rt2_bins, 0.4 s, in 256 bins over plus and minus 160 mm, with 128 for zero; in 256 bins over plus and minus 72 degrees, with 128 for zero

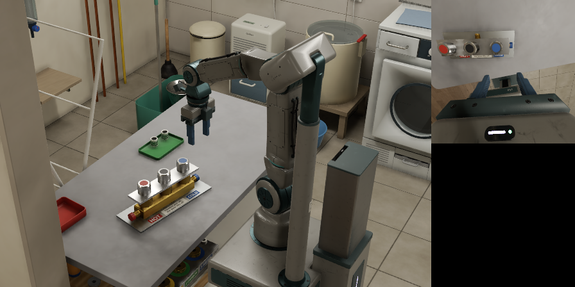R 390 -65 236, -1 0 -100, -11 -99 0, 60. Base. Camera -638 1404 1387, 46 -70 -55, -84 -55 0

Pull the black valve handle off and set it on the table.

0 164 176 92 128 128 125 116 128 128 128
